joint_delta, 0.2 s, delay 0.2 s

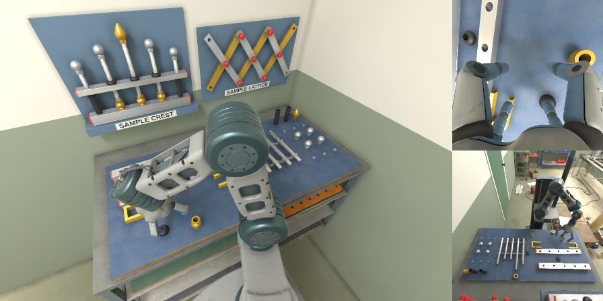R joints 21 -90 8 125 30 47 -101, 436 156 66, 29 -19 -94, -79 50 -35, 99, tips 0 -59 157, 59 0 157, 0 59 157, -59 0 157. Torso joints 587. Base. Head -25 43. Camera 15 128 684, 66 -31 -68, -42 -91 0

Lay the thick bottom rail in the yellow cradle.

R495510472480519543480489t500505500i495500500m500495500r505500500 B500500500
